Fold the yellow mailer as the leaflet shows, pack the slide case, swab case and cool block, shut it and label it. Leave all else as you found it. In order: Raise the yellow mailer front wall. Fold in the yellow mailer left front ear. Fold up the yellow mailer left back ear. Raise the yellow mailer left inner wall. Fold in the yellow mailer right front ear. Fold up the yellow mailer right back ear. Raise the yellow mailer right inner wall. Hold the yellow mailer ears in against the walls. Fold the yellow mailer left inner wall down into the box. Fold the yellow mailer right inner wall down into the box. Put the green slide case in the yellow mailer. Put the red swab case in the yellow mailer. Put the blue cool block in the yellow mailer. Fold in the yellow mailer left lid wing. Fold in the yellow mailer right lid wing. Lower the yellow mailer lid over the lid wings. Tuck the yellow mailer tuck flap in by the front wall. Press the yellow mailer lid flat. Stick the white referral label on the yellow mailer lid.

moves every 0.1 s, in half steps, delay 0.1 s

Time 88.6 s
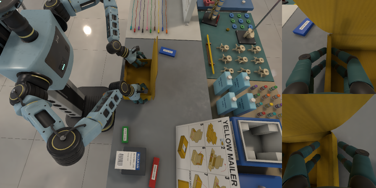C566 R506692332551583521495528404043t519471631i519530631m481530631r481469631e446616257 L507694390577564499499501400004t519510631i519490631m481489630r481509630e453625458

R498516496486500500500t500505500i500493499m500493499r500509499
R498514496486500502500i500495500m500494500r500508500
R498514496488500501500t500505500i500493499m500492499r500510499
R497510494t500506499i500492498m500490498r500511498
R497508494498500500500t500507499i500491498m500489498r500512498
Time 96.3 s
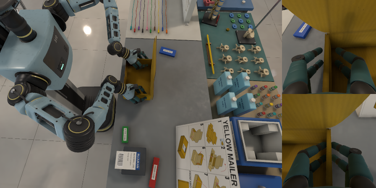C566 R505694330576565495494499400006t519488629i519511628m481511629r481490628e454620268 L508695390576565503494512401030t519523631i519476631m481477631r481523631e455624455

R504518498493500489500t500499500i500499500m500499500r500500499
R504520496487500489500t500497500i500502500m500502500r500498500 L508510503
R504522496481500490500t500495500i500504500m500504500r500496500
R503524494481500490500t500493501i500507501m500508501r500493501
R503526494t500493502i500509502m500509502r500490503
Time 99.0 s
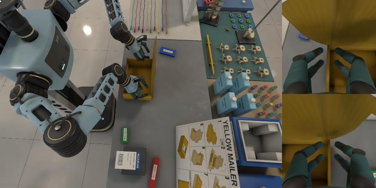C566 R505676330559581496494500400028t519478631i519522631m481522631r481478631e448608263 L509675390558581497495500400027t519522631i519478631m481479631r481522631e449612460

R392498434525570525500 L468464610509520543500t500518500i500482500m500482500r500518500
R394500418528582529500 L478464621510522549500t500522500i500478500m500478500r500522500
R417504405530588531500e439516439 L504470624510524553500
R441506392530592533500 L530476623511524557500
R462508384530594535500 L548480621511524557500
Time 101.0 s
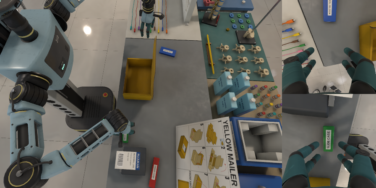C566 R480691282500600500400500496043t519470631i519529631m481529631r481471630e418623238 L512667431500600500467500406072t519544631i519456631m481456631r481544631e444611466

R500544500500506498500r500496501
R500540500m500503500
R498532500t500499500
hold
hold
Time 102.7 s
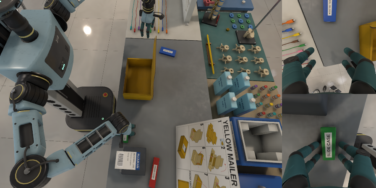C566 R480701282500600500400500500046t519469631i519531631m481531631r481468631e420623239 L512667431500600500467500406072t519544631i519456631m481456631r481544631e444611466

Rt500505500i500495500m500495500r500505500
Rt500505500i500495500m500495500r500506500
Rt500505500m500495500
Rt500505500i500496500m500495500r500506500
Rt500501500i500499500m500499500r500502500
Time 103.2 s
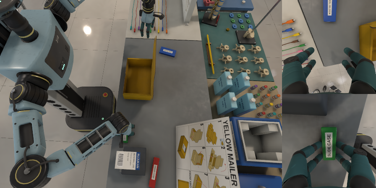C566 R480701282500600500400500500032t519476631i519524631m481524631r481476631e420623239 L512667431500600500467500406072t519544631i519456631m481456631r481544631e444611466

Rt500504498i500493498m500494498r500507498
Rt500507497i500488496m500488496r500512496
R498490500t500509497i500486496m500486496r500514495
R498446500
R498394502500498500500
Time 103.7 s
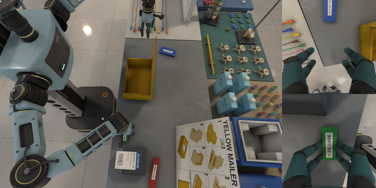C566 R480700282500600500400500500029t519478631i519523631m481523631r481478631e420623239 L512667431500600500467500406072t519544631i519456631m481456631r481544631e444611466

R500364516500482500500r500512496
R500364536500460500500
R505400562500430500500e537458520
R507442582498406502500
R511474595498392502500
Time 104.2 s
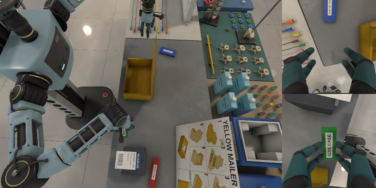C566 R481677287501600500402501481029t519478631i519523631m481523631r481478631e420619239 L512667431500600500467500406072t519544631i519456631m481456631r481544631e444611466

R510490602500386500500
R510496608500384500500
R512500617502386500500
R515502633502404500500e592478582
R517504649502426500500e596478600
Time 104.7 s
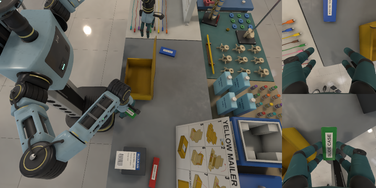C566 R483674308500600499446499416029t519478631i519523631m481523631r481478631e435613249 L512667431500600500467500406072t519544631i519456631m481456631r481544631e444611466

R519504661502450500500e594482612
R519506667502466498500e589490627
R517506667502476498500e578498636
R517506667502480498500e567506643
R519506667504482500500e553512649
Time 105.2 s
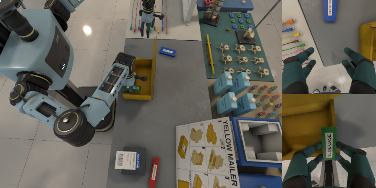C566 R487675337500600499481499402029t519478631i519523631m481523631r481478631e454609273 L512667431500600500467500406072t519544631i519456631m481456631r481544631e444611466

R518506659504482500500
R511506613
hold
R500500520
R500498502502500498500
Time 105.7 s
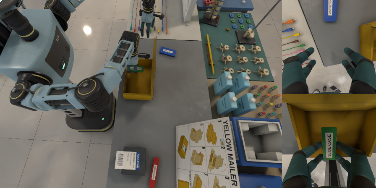C566 R491677368499600499494499400029t519478631i519523631m481523631r481478631e462611298 L512667431500600500467500406072t519544631i519456631m481456631r481544631e444611466

R500498498502500498500
hold
R504520500
R512556499
R516592496
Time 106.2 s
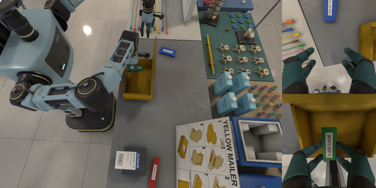C566 R491677369500600500494500400029t519478631i519523631m481523631r481478631e462611298 L512667431500600500467500406072t519544631i519456631m481456631r481544631e444611466

R510610497
R504602498
R500576498
R498546498
L498498498
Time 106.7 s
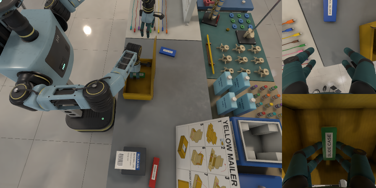C566 R494697369500600500494500400029t519478631i519523631m481523631r481478631e464621301 L512667431500600500467500406072t519544631i519456631m481456631r481544631e444611466

hold
R498502498
hold
hold
hold
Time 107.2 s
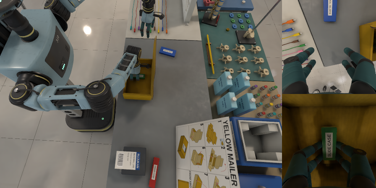C566 R494700369500600500494500400029t519478631i519523631m481523631r481478631e464623301 L512667431500600500467500406072t519544631i519456631m481456631r481544631e444611466

hold
hold
R498498496
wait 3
Rt500505499i500490497m500490497r500509497
Rt500502499i500497499m500497499r500503499
Rt500499500i500501500m500501500r500499500
Rt500497500i500503500m500503500r500497500
Rt500495500i500505500m500505500r500495500
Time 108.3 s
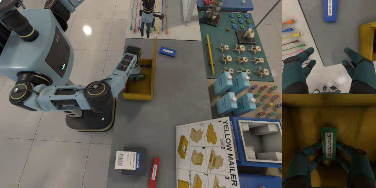C566 R493700368500600500494500400032t519477631i519525631m481525631r481477631e464623301 L512667431500600500467500406072t519544631i519456631m481456631r481544631e444611466

Rt500494500i500506500m500506500r500493500
Ri500504500m500504500r500495500
Ri500502500m500502500
R498494498r500499500
R498470498
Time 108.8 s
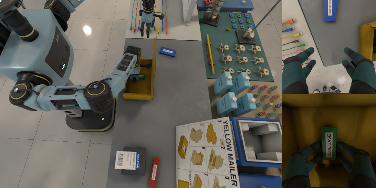C566 R493700368500600500494500400043t519470631i519530631m481530631r481470631e464623301 L512667431500600500467500406072t519544631i519456631m481456631r481544631e444611466

R498438498
R492400499
R483378490500504500500
R478398446500518500500e483440444
R474434396500536502500t500494500i500507500m500507500r500494500
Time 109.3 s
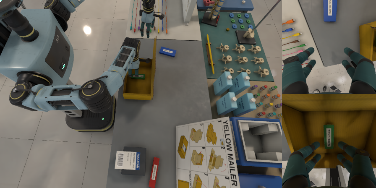C566 R492683368501600501493501400043t519470631i519530631m481530631r481470631e463616298 L512667431500600500467500406072t519544631i519456631m481456631r481544631e444611466

R473466358500548502500t500482500i500518500m500518500r500482500
R474480342498554502500t500476500i500524500m500524500r500476500
R473484338498556502500
R475484338498558502500t500490500
R483488337498558502500i500505500
